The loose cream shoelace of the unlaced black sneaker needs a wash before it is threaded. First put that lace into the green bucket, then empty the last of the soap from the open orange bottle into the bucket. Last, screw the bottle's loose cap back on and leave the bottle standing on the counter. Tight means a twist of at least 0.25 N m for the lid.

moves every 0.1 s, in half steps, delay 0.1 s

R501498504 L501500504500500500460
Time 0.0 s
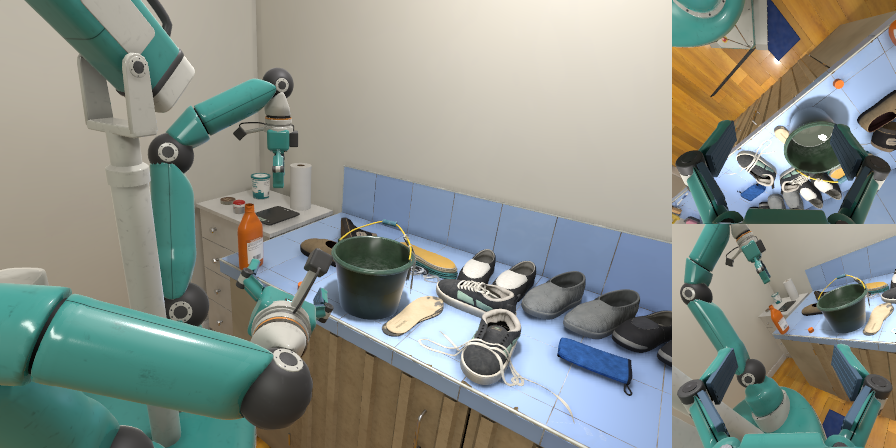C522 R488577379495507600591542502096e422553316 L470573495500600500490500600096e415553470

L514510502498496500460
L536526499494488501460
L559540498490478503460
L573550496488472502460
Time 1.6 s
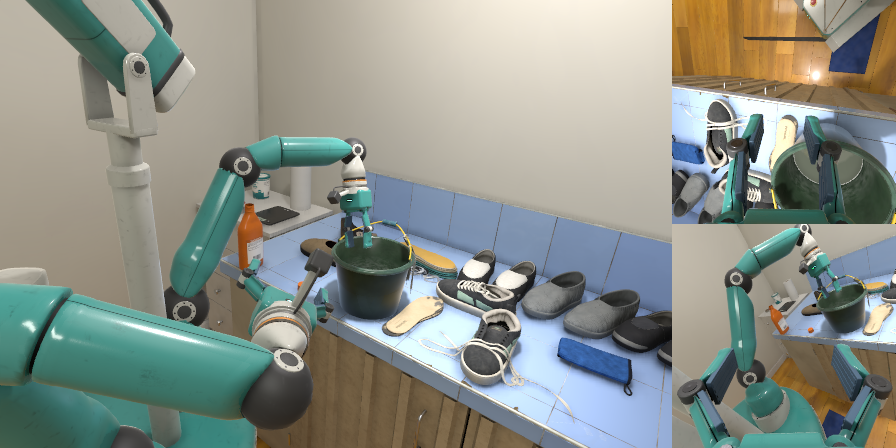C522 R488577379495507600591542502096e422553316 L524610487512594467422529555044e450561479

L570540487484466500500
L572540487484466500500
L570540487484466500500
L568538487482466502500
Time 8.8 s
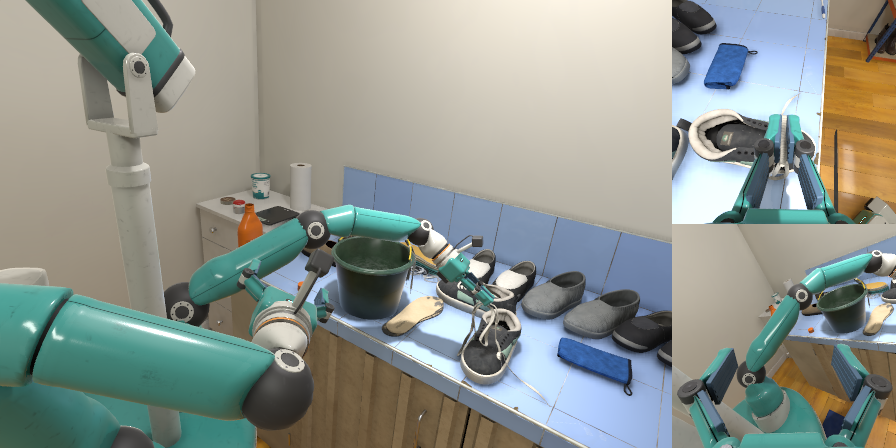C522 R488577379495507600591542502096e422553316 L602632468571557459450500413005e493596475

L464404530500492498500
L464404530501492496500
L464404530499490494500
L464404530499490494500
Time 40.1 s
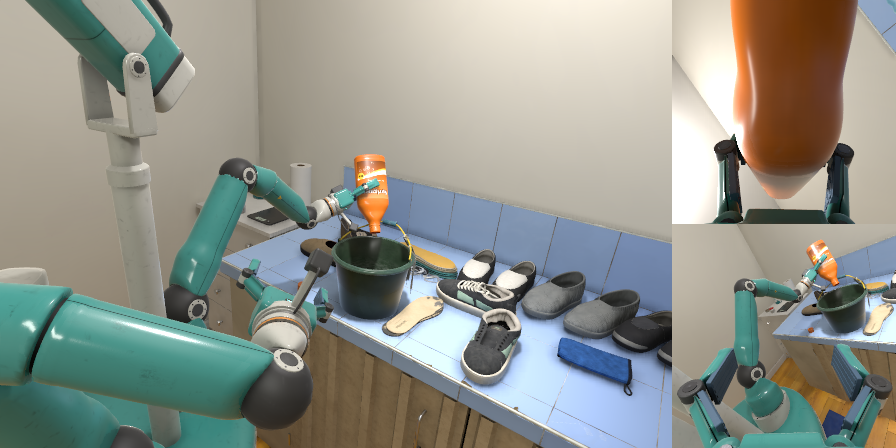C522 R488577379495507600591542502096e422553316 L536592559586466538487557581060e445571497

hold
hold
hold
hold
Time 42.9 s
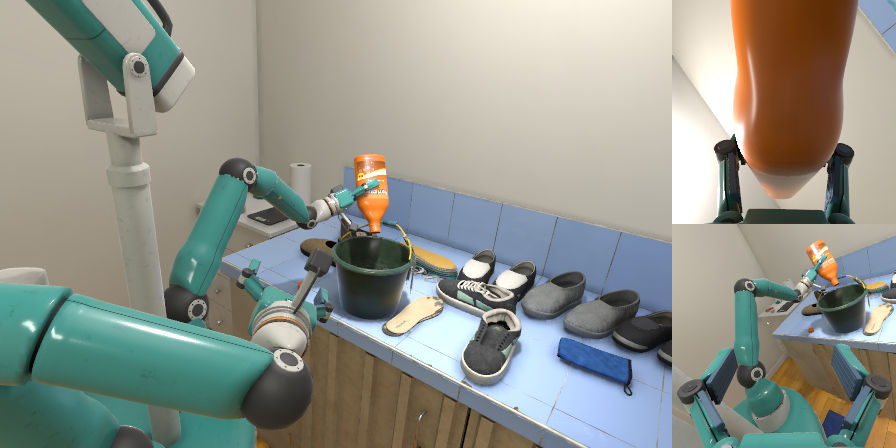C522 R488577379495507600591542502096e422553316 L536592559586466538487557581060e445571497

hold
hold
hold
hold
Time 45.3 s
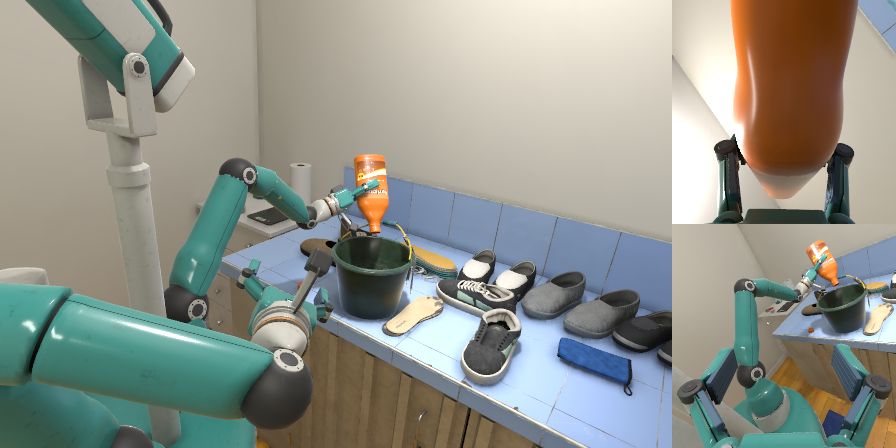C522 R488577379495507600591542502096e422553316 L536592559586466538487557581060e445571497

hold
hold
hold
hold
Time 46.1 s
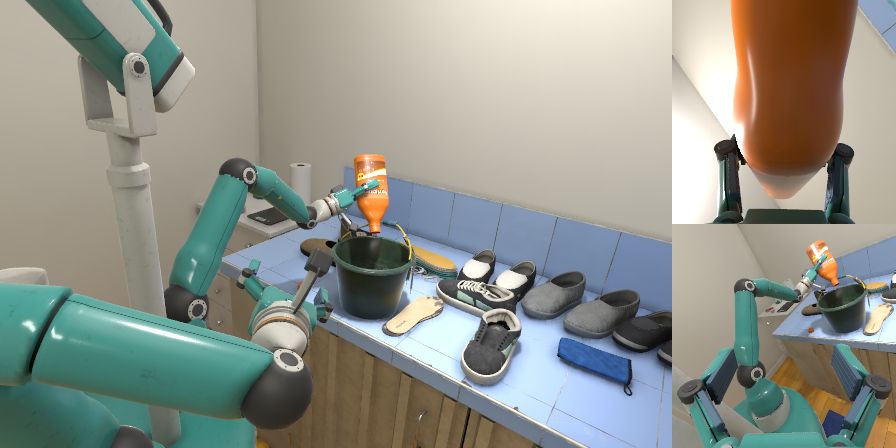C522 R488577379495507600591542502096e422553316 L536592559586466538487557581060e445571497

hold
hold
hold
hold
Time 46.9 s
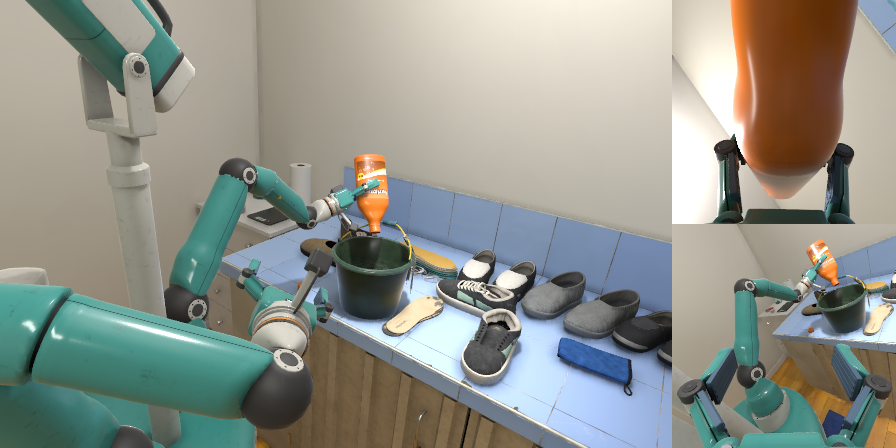C522 R488577379495507600591542502096e422553316 L536592559586466538487557581060e445571497

hold
hold
hold
hold
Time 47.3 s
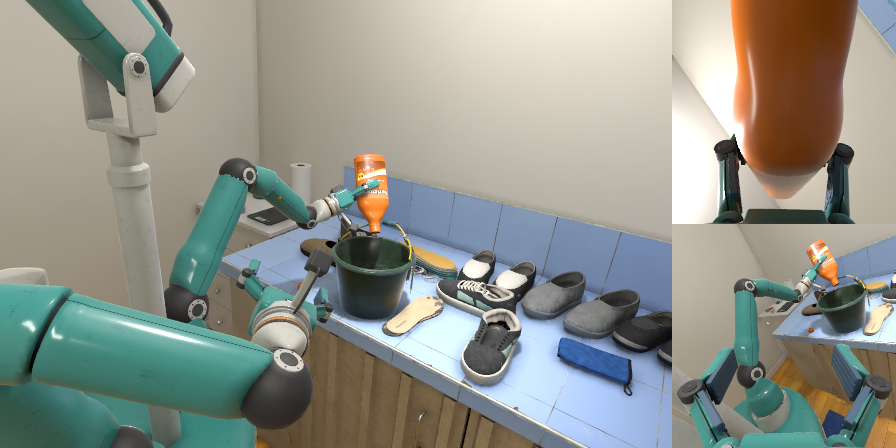C522 R488577379495507600591542502096e422553316 L536592559586466538487557581060e445571497

hold
hold
hold
hold
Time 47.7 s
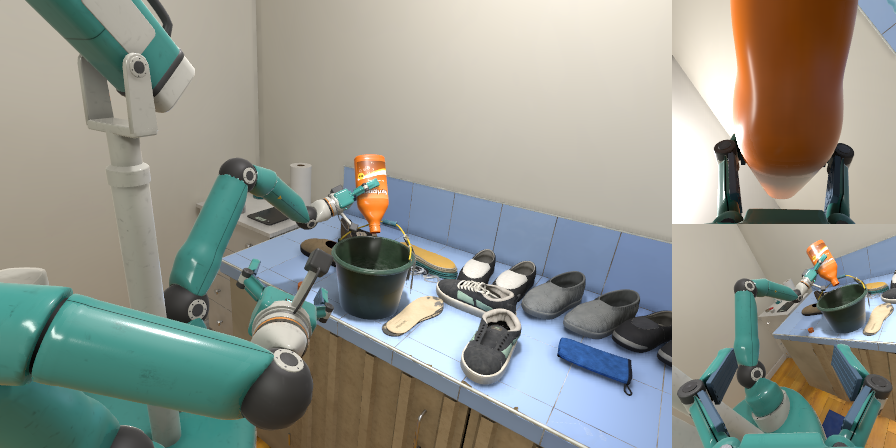C522 R488577379495507600591542502096e422553316 L536592559586466538487557581060e445571497

hold
hold
hold
L501504506490502499500
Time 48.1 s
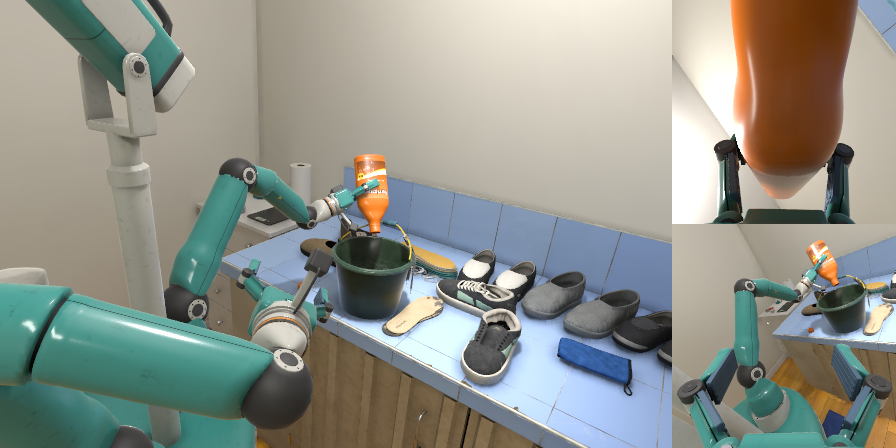C522 R488577379495507600591542502096e422553316 L536592559586466538487557581060e445571497

L501508510478502497500
L502510514470504498500
L504510515466504498500
L504510515464504497500
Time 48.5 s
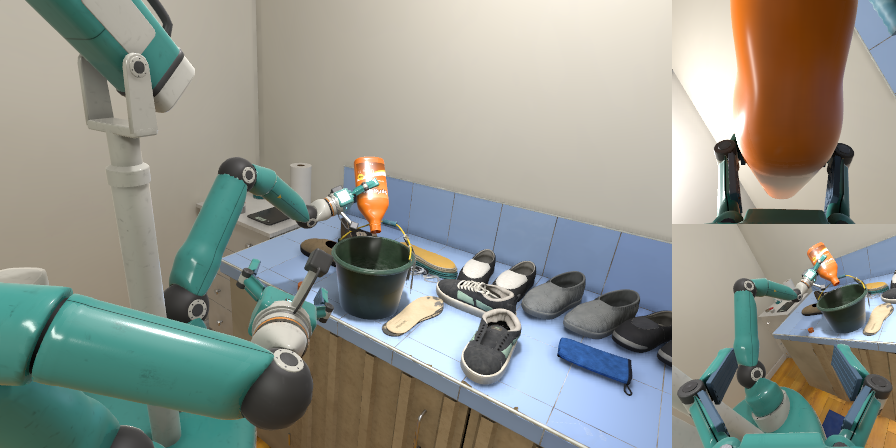C522 R488577379495507600591542502096e422553316 L536594560586471542490570570060e444570496

L504512515462506497500
L502512516462506497500
L502512514462504497500
L503510510464504497500
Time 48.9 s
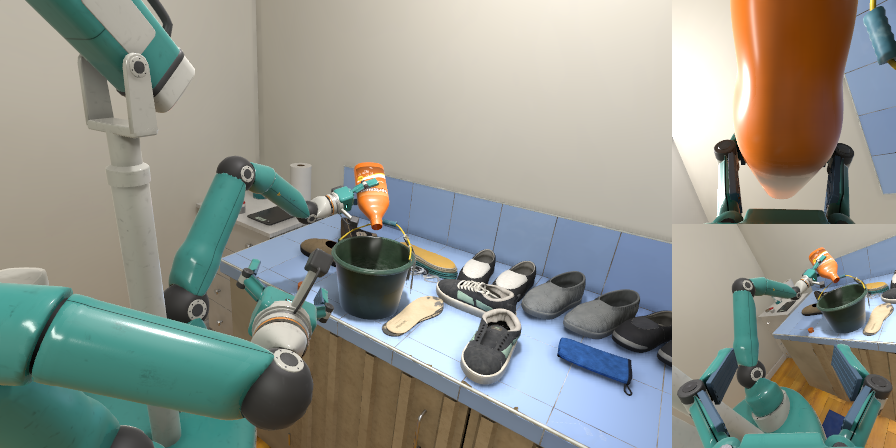C522 R488577379495507600591542502096e422553316 L537597563587481545494587548060e444570495

L503508504464506499500
L502506498462506499500
L501504492462506499500
L500502488462506499500
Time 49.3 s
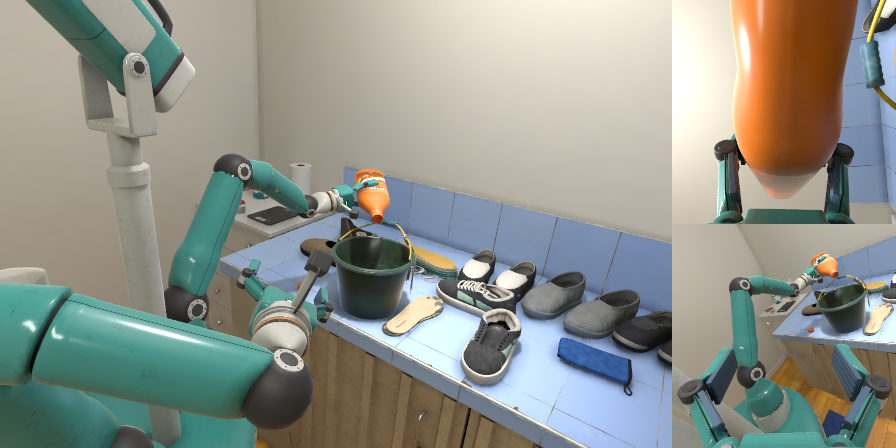C522 R488577379495507600591542502096e422553316 L537598563589492545497598522060e442568494

L500502484462506501500
L501498476464506501500
L500496470464506501500
L498494466464508501500
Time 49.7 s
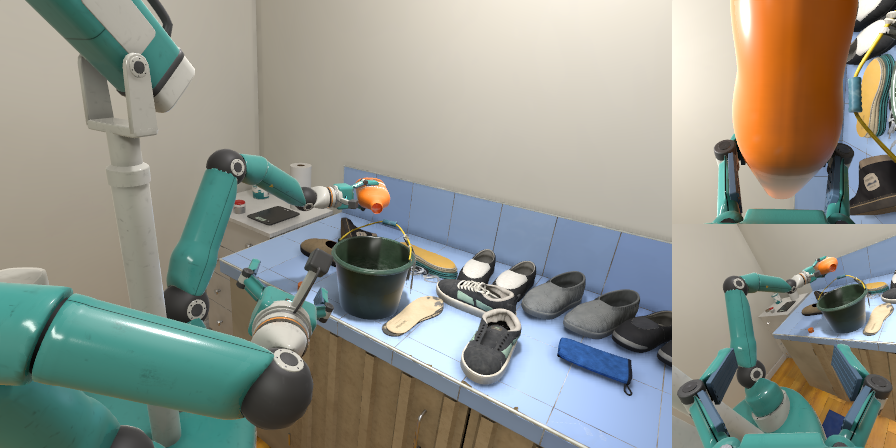C522 R488577379495507600591542502096e422553316 L537598558591504542498600494060e440564490

L499492462462508501500
L498490455461508503500
L499488449463508503500
L497488445463508503500
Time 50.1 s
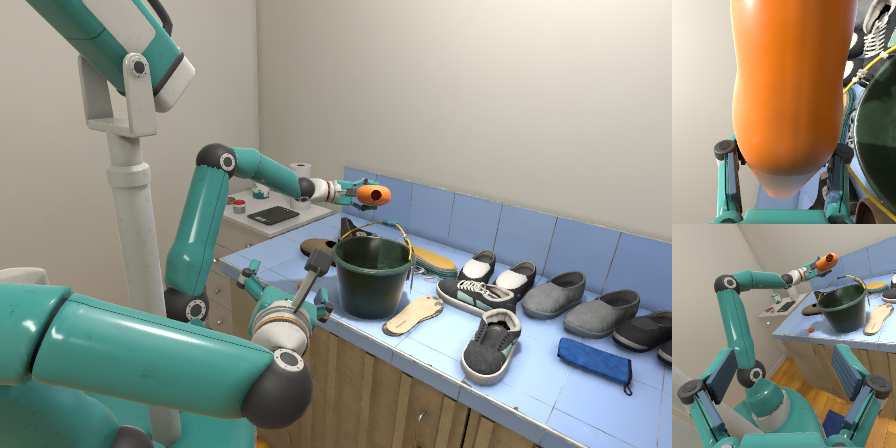C522 R488577379495507600591542502096e422553316 L537596548593516534495594467060e435560485

L498492441463510505500
L498496435463512507500
R503502504 L497500431463514507500
R515520506499496506500 L496502427464516509500
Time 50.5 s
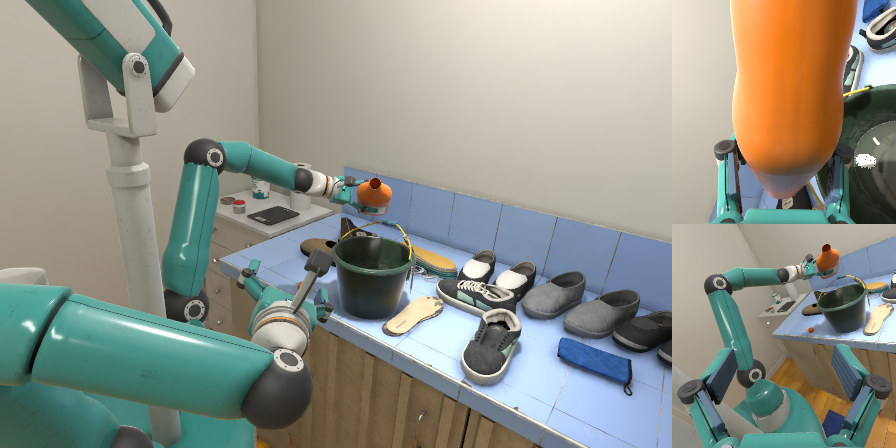C522 R488577379495507600591542502096e422553316 L536595534594527521489582444060e431557480

R531542510499490510500 L496508421466518510500
R547560512498486514500 L499514415468518512500
R554572515498484516500 L498516411468520514500
R558580518498484514500 L496520407470524514500
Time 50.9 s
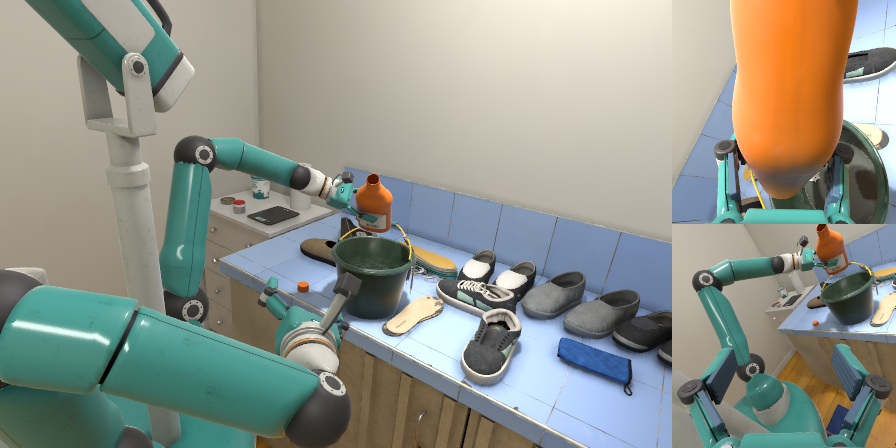C522 R495587381486507599587549509096e435553315 L535597516593537501475565428060e427554476

R560584518501484510500 L494522406472524514500
R560586520501482506500 L493526402472526514500
R559586524502482502500 L493530400474526515500
R558584532502482498500 L495534399476526515500
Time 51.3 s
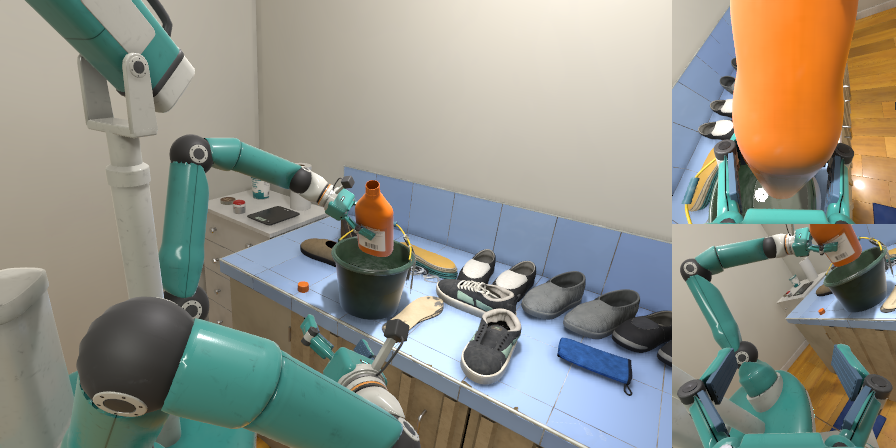C522 R508606384472505596581555521096e464559316 L533602495586545477456545423060e425554474

R556584536501482492500 L493538400476528515500
R555582542502482488500 L492548404476526515500
R552580547504482484500 L492556406476524513500
R552578553505484480500 L493566412478522511500
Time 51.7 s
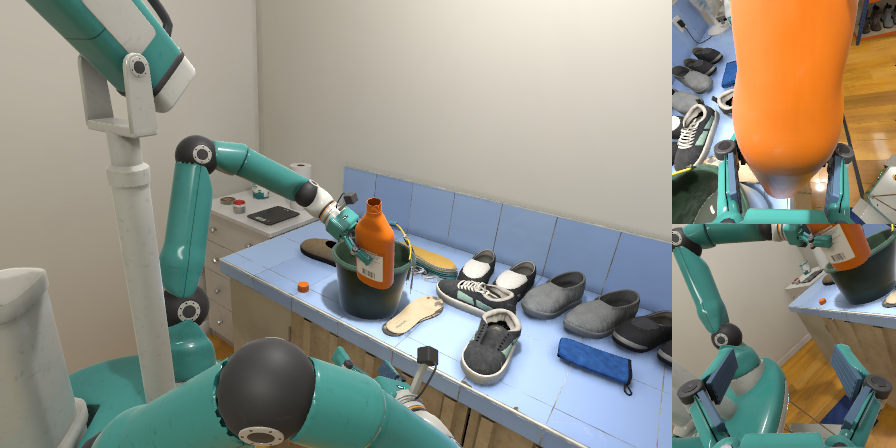C522 R520624392459505591580549534096e489573322 L532611473575548454438526426060e428554475

R551576555505484476500 L494574423482520512500
R549574559506484472500 L493582430485518510500
R546574563506484469500 L494586439487516508500
R546572563506486467500 L493590445487514506500
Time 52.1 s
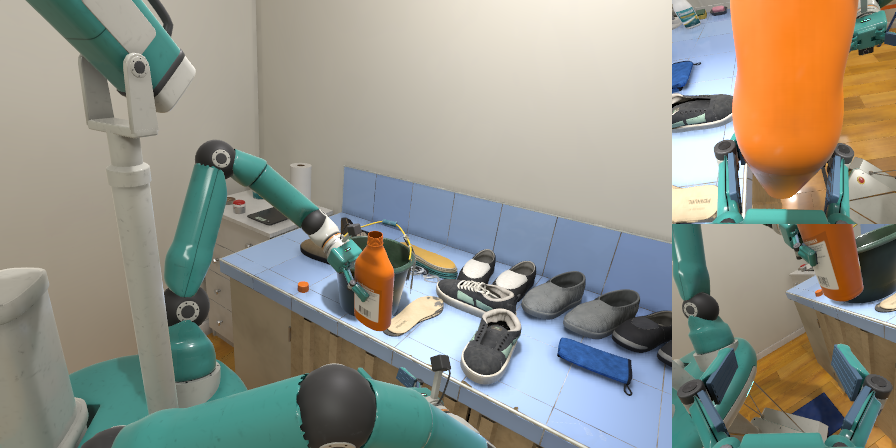C522 R531641404448509585582532547096e506590334 L531628456563546438426512434060e437557478

R544570562506488467500 L495590449489512507500
R538562562506492469500 L494582455491510507500
R526554560506494472500 L495572463491508507500
R511542558505496478500 L496556471493506505500
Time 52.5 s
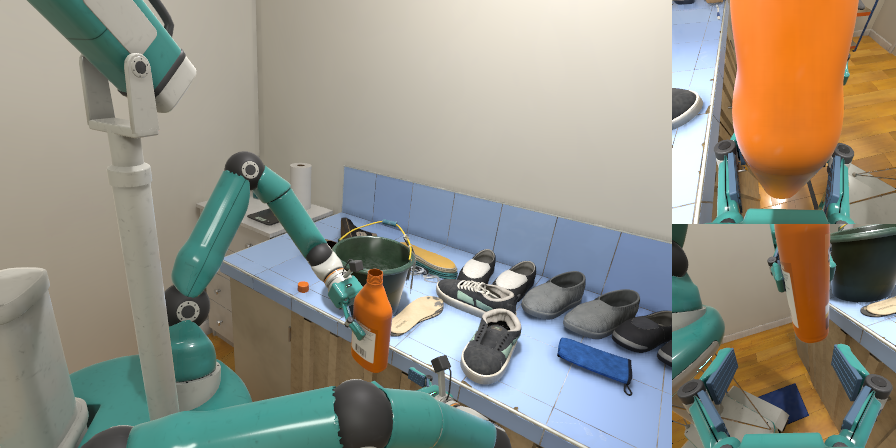C522 R540656417443518580582510556096e514608348 L530647445555544429420503440060e452564484

R494530558502498486500 L497540479496504501500
R481518556501500492500 L495520489
R473512555 L496504497500502500500
R467508552
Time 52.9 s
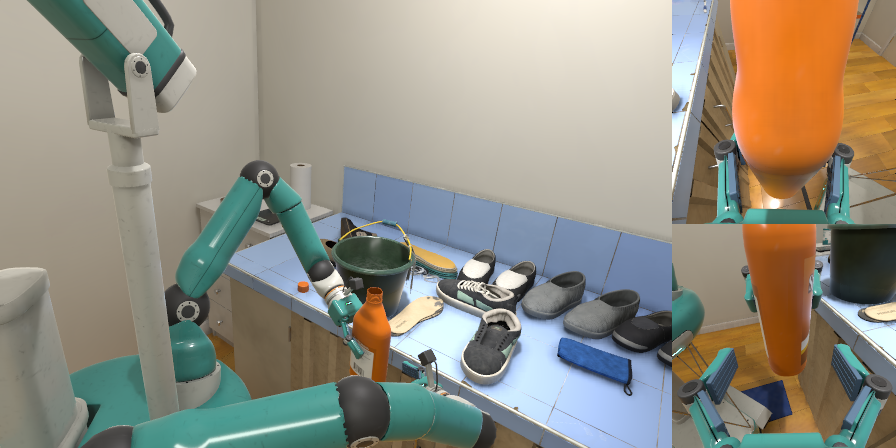C522 R538663429443521579581501558096e515615356 L530654441553542427419500442060e460569486

R467508550498500498500
R472506543
R478506531
R488502517500502498500
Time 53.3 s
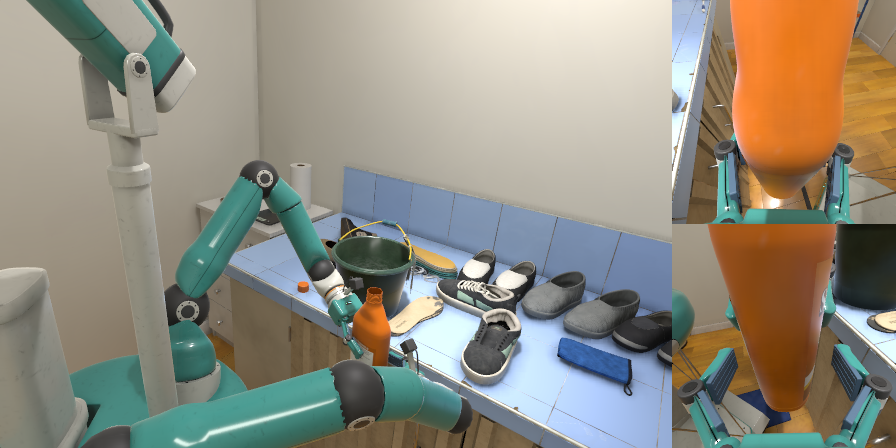C522 R531665439443522579581501558096e513612362 L530654441552543426418500442060e460569486

hold
L500500502
hold
hold
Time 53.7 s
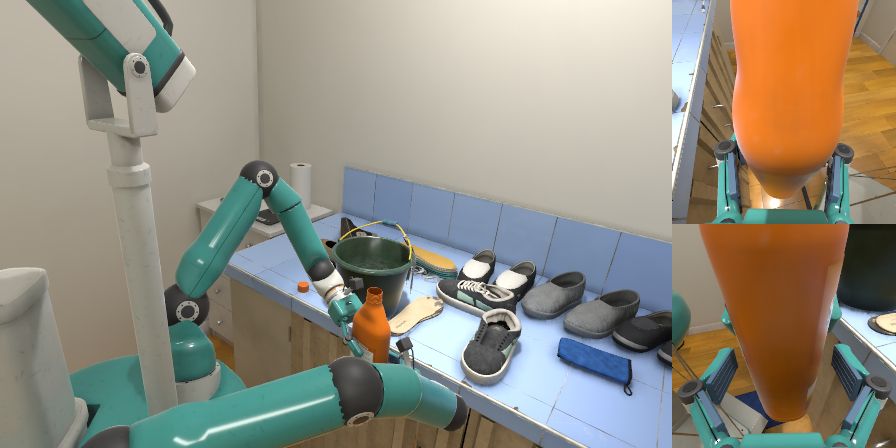C522 R530665440444522580582500558096e513611363 L530654441552543426418500442060e460569486

hold
R499498504 L498496502
hold
L497498504
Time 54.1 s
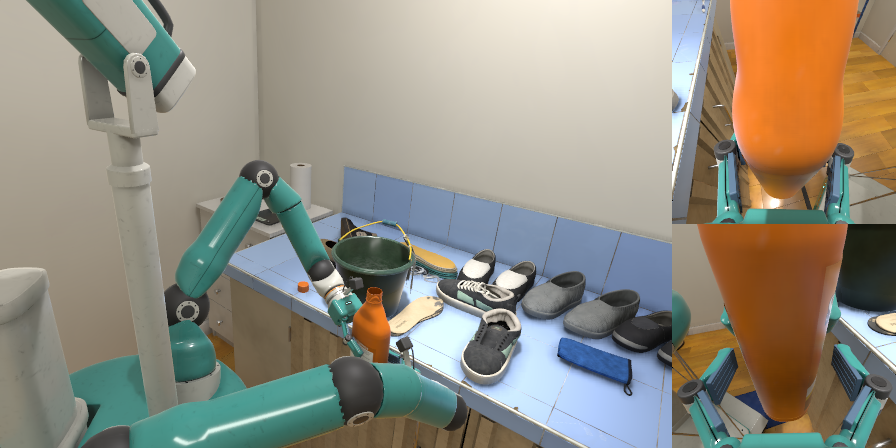C522 R530665440444522580582500558096e513611363 L529654441552543426418500442060e460569486

hold
hold
L500498502
hold
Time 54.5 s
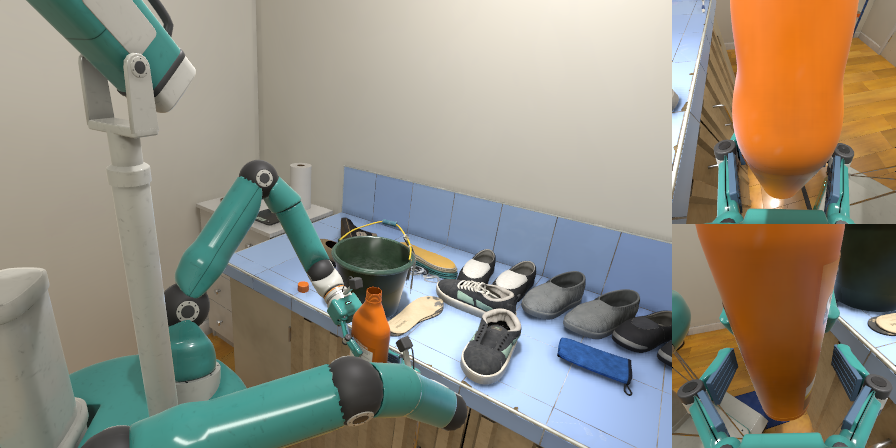C522 R530665440444522580582500558096e513611363 L529654441552543426418500442060e459569486

hold
hold
hold
hold
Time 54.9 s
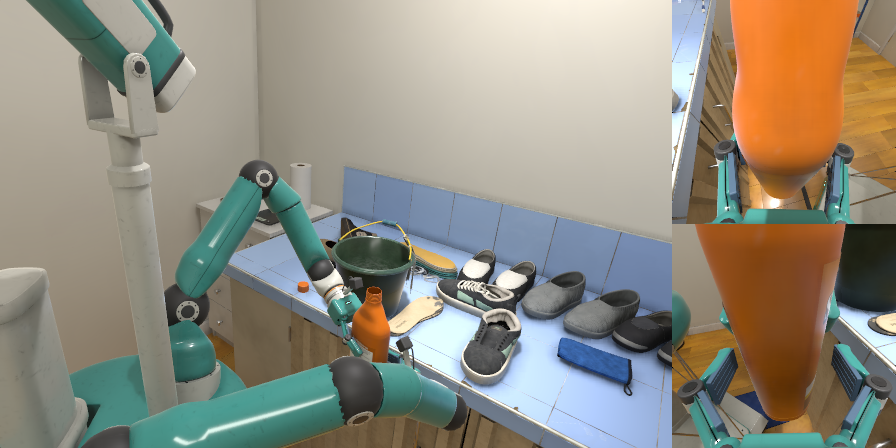C522 R530665440444522580582500558096e513611363 L529654441552543426418500442060e459569486

hold
R500498502500500500460
R500498502500500500460
R500498502500500500460
